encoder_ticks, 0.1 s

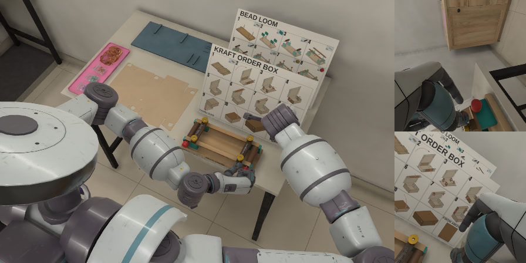R joints 75 65 -70 119 44 -68 59, 656 -287 988, -1 0 -100, 100 -2 -1, 24, tips 21 28 153, 22 89 155, 9 55 93. L joints 74 14 -105 116 -17 -72 16, 516 -232 896, 88 8 -47, -10 100 -1, 8, tips 22 -38 153, 24 -78 154, 9 -55 79. Torso joints 526. Base. Camera -41 -398 2068, 45 28 -85, 47 -88 -5
2901,2787,1256,3402,2553,1270,2722,24,21,28,153,22,89,155,9,55,93,2885,2206,852,3369,1853,1223,2233,8,22,-38,153,24,-78,154,9,-55,79,526,0,0,2048

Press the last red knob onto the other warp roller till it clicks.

2896,2796,1257,3409,2541,1281,2727,24,21,27,153,22,89,155,9,55,93,2902,2212,915,3413,1961,1186,2235,19,21,-30,153,22,-87,154,9,-55,86,526,0,0,2048
